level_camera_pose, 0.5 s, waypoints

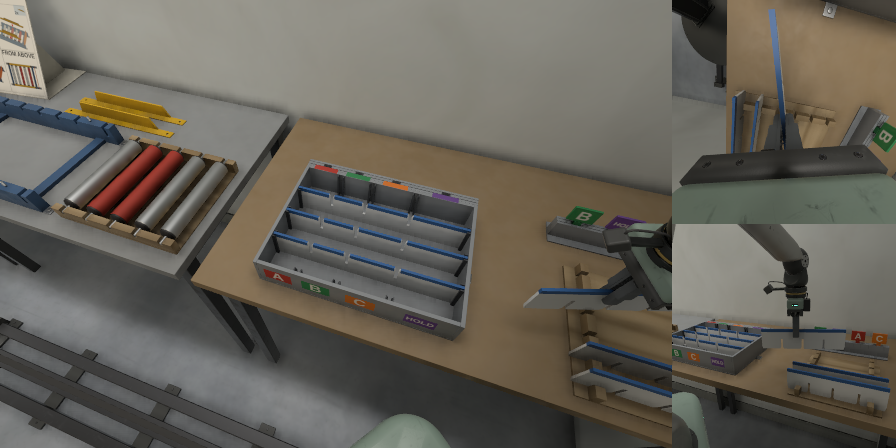R 442 486 221, 0 100 0, 2 0 100, 4. Base. Camera 635, 0 80 60, 100 0 0
R611622305500600500502500600004 B500500500

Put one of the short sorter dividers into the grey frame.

R564621324500600500455500589000
